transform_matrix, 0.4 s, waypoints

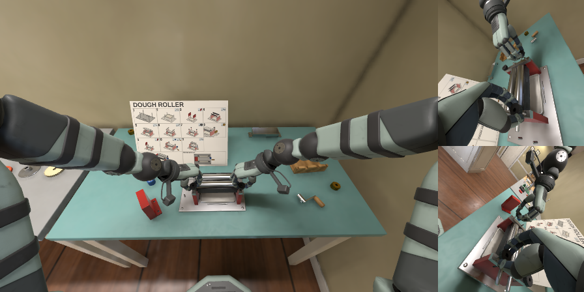R 424 -86 993, 1 2 -100, 18 98 2, 17, tips 13 24 104, 19 54 105, 5 54 104, -8 36 47. L 425 81 992, -2 -3 -100, -63 77 -1, 16, tips 12 -24 104, 19 -53 104, 6 -54 104, -9 -36 47. Base. Camera 136 -2 1481, 70 -1 -72, -2 -100 0
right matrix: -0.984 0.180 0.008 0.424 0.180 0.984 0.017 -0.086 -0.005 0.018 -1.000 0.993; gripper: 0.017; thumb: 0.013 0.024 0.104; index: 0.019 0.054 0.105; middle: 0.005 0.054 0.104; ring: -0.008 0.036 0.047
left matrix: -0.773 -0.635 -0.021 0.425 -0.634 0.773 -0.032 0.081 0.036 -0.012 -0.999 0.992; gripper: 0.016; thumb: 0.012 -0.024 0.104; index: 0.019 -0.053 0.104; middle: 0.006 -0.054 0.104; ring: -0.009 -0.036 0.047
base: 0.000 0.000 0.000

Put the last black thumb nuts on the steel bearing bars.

right matrix: -0.984 0.180 -0.001 0.423 0.180 0.984 0.018 -0.085 0.004 0.017 -1.000 0.988; gripper: 0.002; thumb: 0.016 0.047 0.095; index: 0.018 0.041 0.100; middle: 0.005 0.045 0.101
left matrix: -0.772 -0.635 -0.035 0.424 -0.634 0.773 -0.032 0.081 0.047 -0.003 -0.999 0.986; gripper: 0.001; thumb: 0.016 -0.052 0.092; index: 0.017 -0.040 0.099; middle: 0.005 -0.041 0.098
